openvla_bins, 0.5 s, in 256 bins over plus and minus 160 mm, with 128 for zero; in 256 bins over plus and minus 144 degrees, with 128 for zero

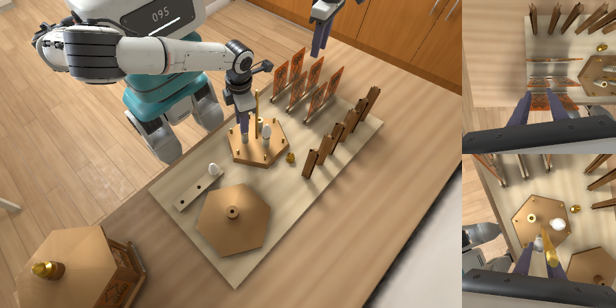R 36 -94 817, 8 51 85, 31 80 -51, 31. L 290 -349 848, 8 51 86, -62 70 -36, 40. Base. Camera 781, -8 -51 -85

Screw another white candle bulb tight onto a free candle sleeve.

129 125 130 132 151 166 53 128 128 128 128 128 128 80 128 128 128
